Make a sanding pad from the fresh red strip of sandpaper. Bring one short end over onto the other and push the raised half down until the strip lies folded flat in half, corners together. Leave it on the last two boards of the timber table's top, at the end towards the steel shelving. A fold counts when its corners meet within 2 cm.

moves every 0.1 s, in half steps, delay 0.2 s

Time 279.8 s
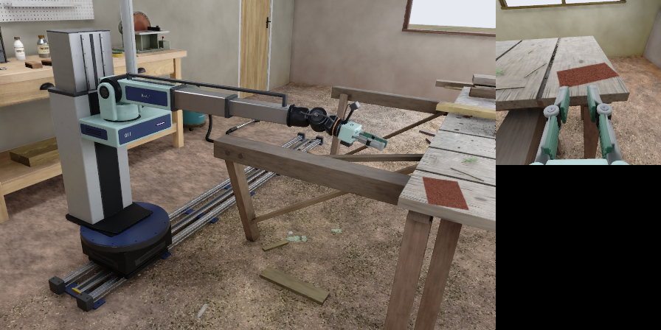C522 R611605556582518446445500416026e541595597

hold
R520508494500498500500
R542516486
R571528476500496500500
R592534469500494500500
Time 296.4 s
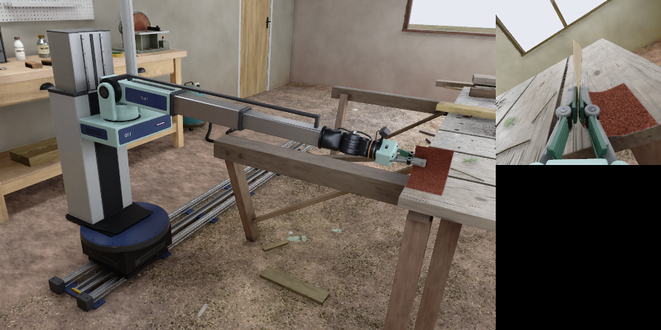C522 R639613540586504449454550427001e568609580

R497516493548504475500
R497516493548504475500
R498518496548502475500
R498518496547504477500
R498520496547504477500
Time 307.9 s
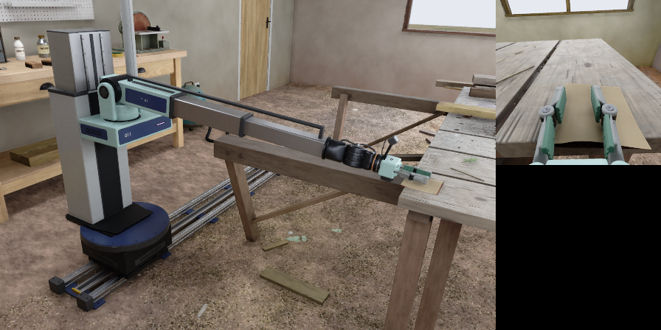C522 R643623537585508448448500415035e572617577

R441486501500514500500
R430494504500516500500
R438508502500516500500
R455520501
R477528500
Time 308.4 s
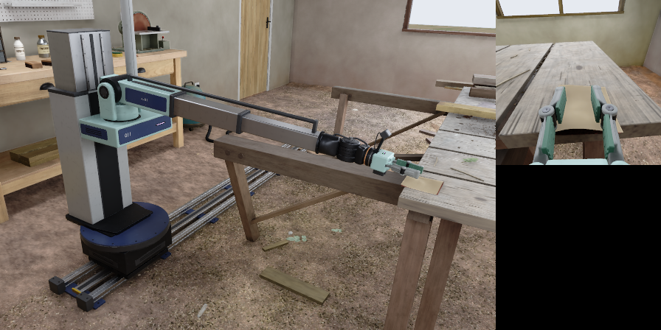C522 R633621537581508442442500419035e564614581

R488530500
R496526500
R500520500
R500512500
hold
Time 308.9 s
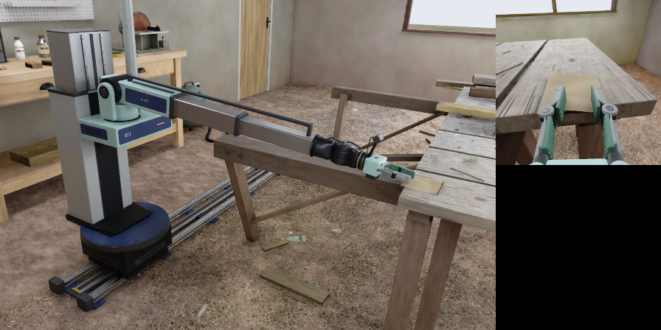C522 R630626537579508440440500420035e562618583

R505502496
R512502491500498500500
R521502485500494500500
R526502481500492500500
R528502477500490500500
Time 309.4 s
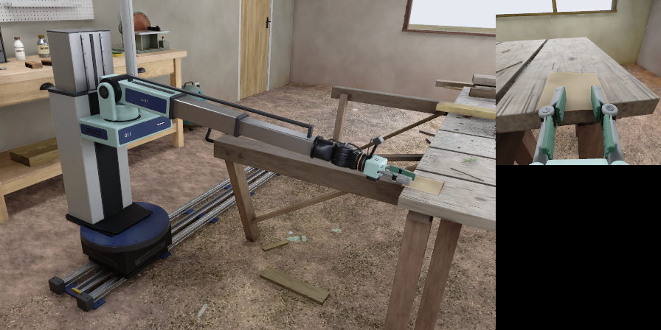C522 R631626536580508440440500420035e563619581

R531502477500490500500
R531502477500490500500
R531502477500490500500
R527502479500492500500
R519502484502492501500
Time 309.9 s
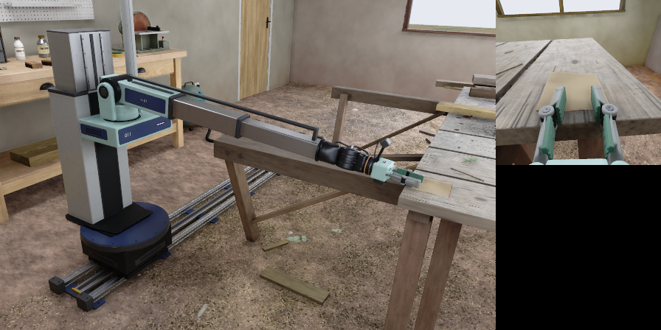C522 R637626532584507446446500416035e567619574

R513502490
hold
hold
hold
hold
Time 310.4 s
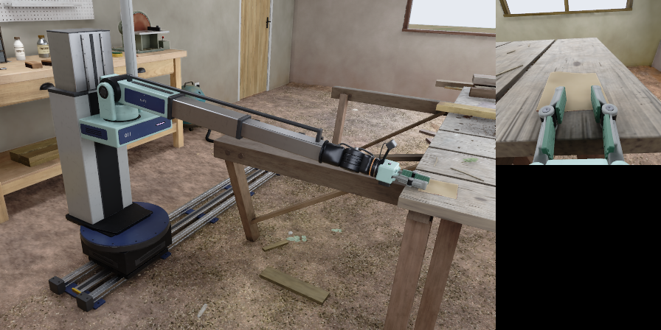C522 R639626530585508449448500414035e569619571

R500490500
R500478500
R493460503
R483448508
R460458523501500503500
R440472536501500506500
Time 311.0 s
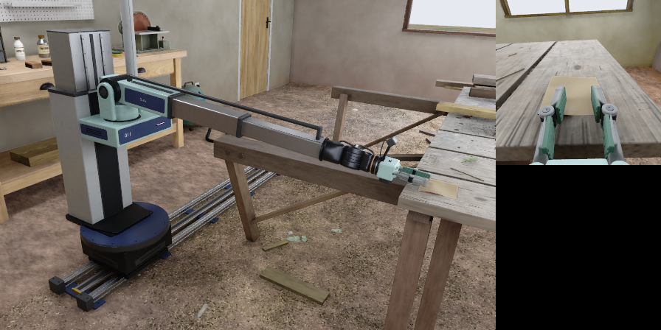C522 R639622530586508449449500414035e568615571

R419486549503500507500
R403490558505502508500
R401494559505500508500
R412496552505500508500
R434498539
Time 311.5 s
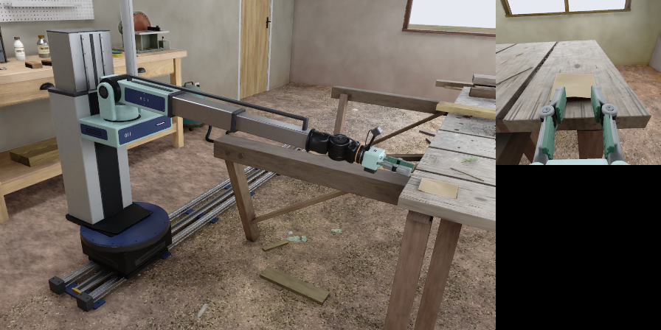C522 R624618539585511448448500415035e554610580

hold
R481500512501500503500
hold
hold
hold
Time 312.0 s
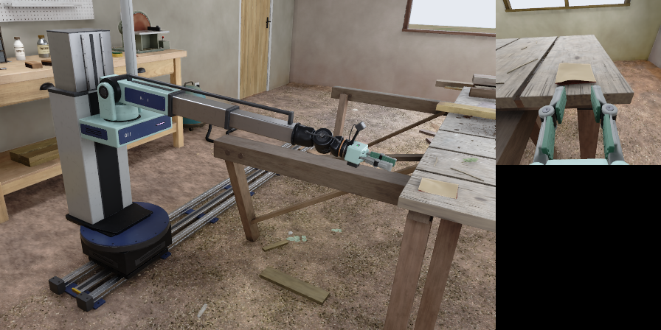C522 R616618544585514449448500414035e545608585

hold
hold
hold
hold
hold
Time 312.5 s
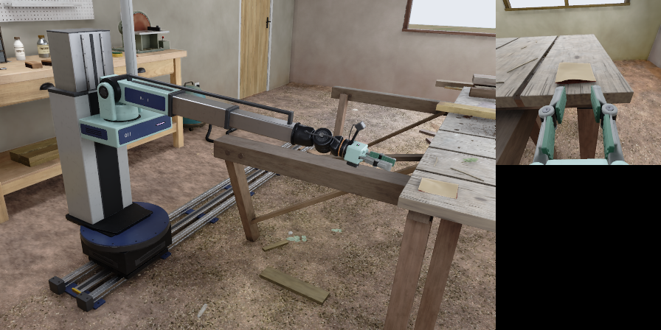C522 R616618544585514449448500415035e545608585

hold
hold
hold
hold
hold
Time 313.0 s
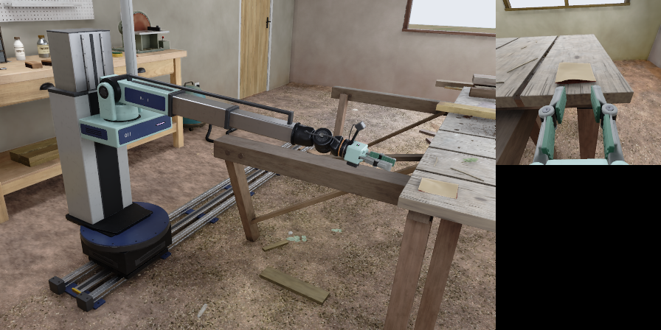C522 R616618544585514449448500415035e545608585

done
